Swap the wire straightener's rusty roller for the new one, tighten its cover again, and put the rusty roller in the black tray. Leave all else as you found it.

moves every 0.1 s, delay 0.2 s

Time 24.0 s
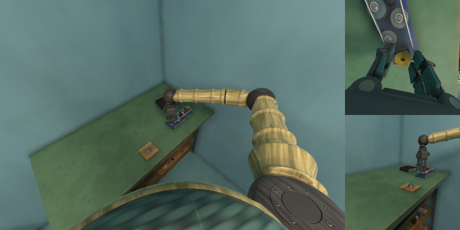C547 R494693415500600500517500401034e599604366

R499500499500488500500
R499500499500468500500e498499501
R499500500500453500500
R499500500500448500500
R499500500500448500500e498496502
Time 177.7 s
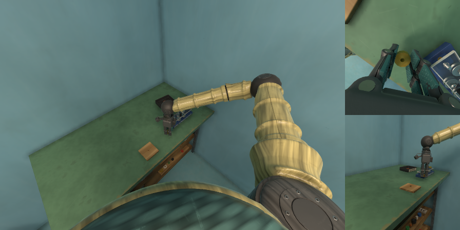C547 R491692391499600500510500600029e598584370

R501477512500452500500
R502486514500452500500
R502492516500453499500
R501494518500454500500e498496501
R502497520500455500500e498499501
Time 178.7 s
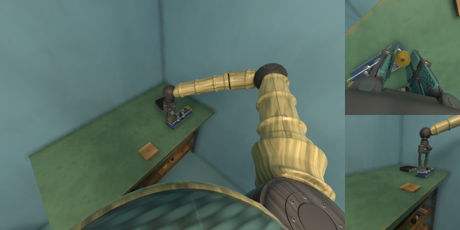C547 R494681410500600500400500491029e597577370

R501510511500462500500e495504502
R501515506500468499500e494507502
R500515501501477500500
R500510499501489500500
hold
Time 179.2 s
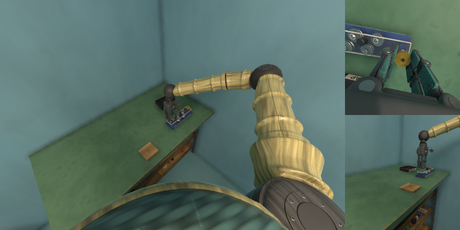C547 R494688415500600500426500433029e594579371

R499498500500500500500
hold
hold
hold
R500499499
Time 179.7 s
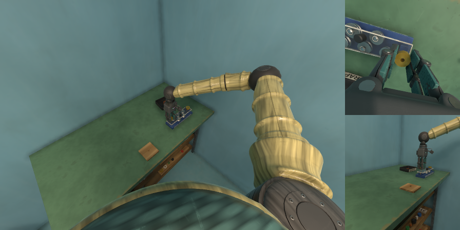C547 R494688415500600500427500431029e594579372

hold
R499499499
R499499499
hold
hold
hold
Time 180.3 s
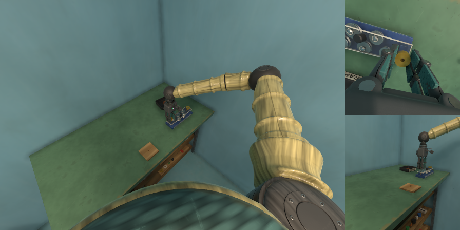C547 R494688415500600500427500431029e594579372

R500502499500499500500
R499504499
R499504500
R499503500
R500504499
R500504499
R499504499
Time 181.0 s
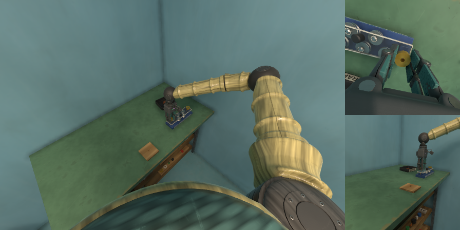C547 R494690415500600500428500431029e594580372

R499504499
R500504499
R500503500
R500499499
R499498499
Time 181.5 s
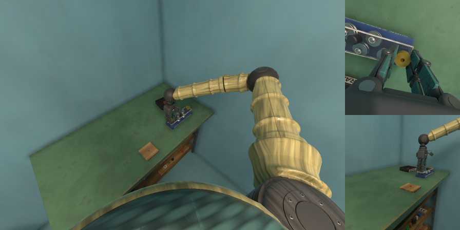C547 R494693415500600500428500431029e593581372

hold
hold
hold
hold
R499497500500521500500
R499498500500542500500
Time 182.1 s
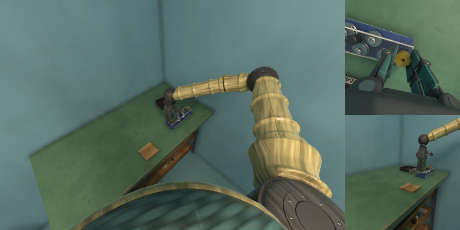C547 R494693415500600500428500431029e593581372

R499498500500550500500e502502499
R499498500500552500500
R499498500500552500500
R499498500500551500500e502503499
R499498500500552500500
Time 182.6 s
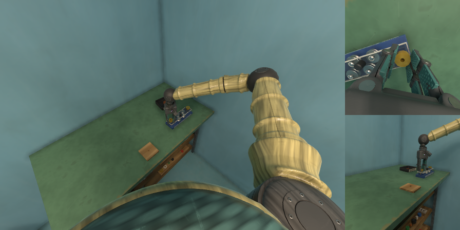C547 R494693415500600500400500503029e593582372

R499498500500553500500
R499498500500552500500e502503499
R499498500500551500500
R499498500500552500500
R499498500500552500500e501503499
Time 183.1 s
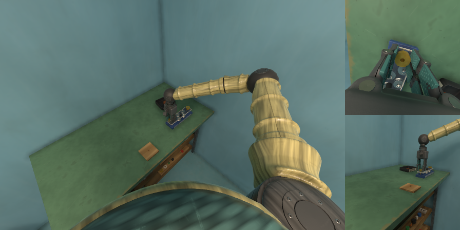C547 R494693415500600500446500584029e594584371

R499498500500552500500
R499498500500553500500
R499498500500553500500e502502499
R499498500500552500500
R499498500500551500500
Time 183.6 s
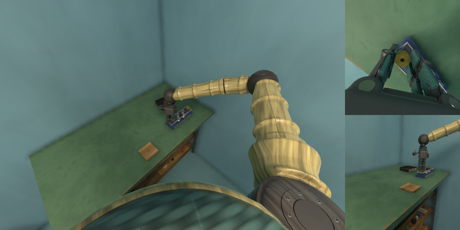C547 R494693415500600500540500592029e594585371

R499498500500552500500e501504499
R499498500500553500500
R499498500500552501500
R499498500500552500500e503504498
R499498500500552500500
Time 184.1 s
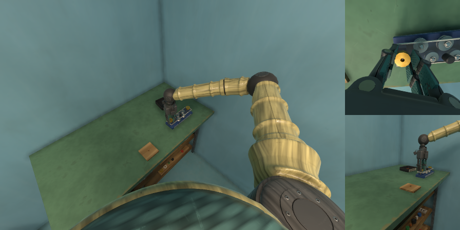C547 R494693415500600500598500518029e595586371

R499498500500552501500
R499498500500552500500
R499498500500552500500e503505498
R499498500500552501500
R499498500500552500500
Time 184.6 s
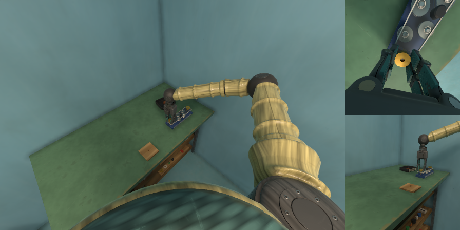C547 R494693415500600500570499429029e595589370

R499498500500539500500
R499498500500518500500
hold
hold
R500499499500500500500
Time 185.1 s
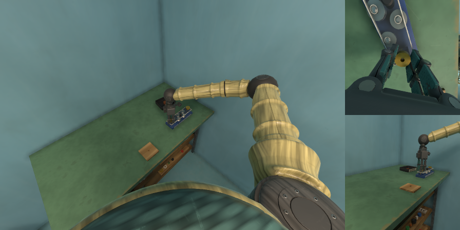C547 R494693415500600500513500401029e596589370

hold
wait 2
R499499500500500500513
hold
R500500499
hold
